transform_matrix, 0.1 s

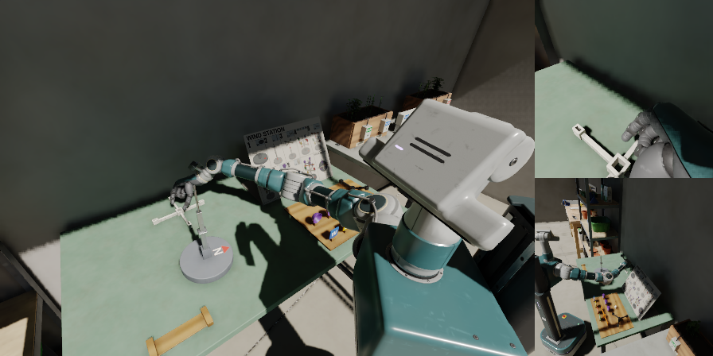R 728 -372 38, 17 56 -81, 96 -29 -1, 31, tips 15 15 124, 15 78 125, 6 43 74, -10 40 66, -21 39 59. Base. Camera 223 295 683, 18 -81 -56, -97 -23 2
matrix: 0.239 0.957 0.167 0.728 0.775 -0.292 0.561 -0.372 0.585 -0.005 -0.811 0.038; gripper: 0.031; thumb: 0.015 0.015 0.124; index: 0.015 0.078 0.125; middle: 0.006 0.043 0.074; ring: -0.010 0.040 0.066; little: -0.021 0.039 0.059
base: 0.000 0.000 0.000

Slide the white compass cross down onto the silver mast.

matrix: 0.239 0.957 0.167 0.728 0.775 -0.292 0.561 -0.371 0.586 -0.004 -0.811 0.050; middle: 0.007 0.043 0.074; little: -0.021 0.039 0.060
